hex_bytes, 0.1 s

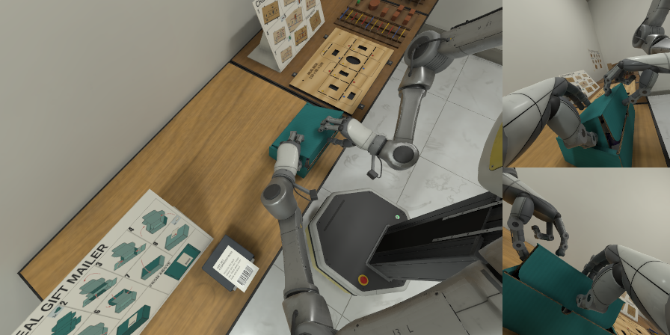R 230 696 430, -53 73 44, -56 -69 46, 36, tips 14 24 134, 25 76 135, 7 77 134, -11 44 67. L 131 694 366, 37 77 52, 4 54 -84, 57, tips 13 -14 134, 26 -88 136, 7 -87 135, -11 -43 72. Base. Camera 1548, -4 91 41, 100 4 0

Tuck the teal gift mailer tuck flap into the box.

7FD7DC805800800800CCD80080080080080080080080080080080D7EA80080080080080080072A800800800800800800800800800800800800800800800
